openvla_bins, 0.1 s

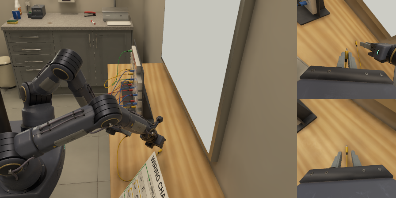R 46 229 1332, 27 46 84, 85 30 -44, 30. L -105 173 1330, 65 49 59, 65 4 -76, 10. Base. Camera 950, 4 -86 -51

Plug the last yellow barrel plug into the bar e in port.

129 130 131 127 129 128 69 128 128 128 128 128 128 0 128 128 128
